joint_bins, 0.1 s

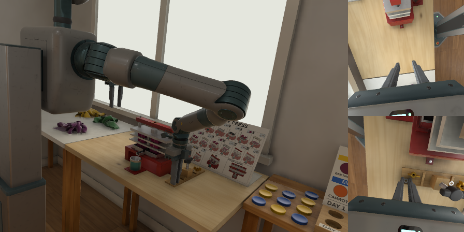R joints 75 67 -115 126 -121 63 -20, 392 -360 20, 0 0 -100, 100 -3 0, 14. L joints 94 44 -95 129 91 -86 -5, 464 180 251, 0 0 -100, -100 1 0, 44. Torso joints 855. Base. Camera -417 -927 542, 78 59 -22, 62 -77 11

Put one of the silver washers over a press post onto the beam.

132 130 130 132 132 132 127 1 128 128 128 128 128 128 128 87 128 128 128 128
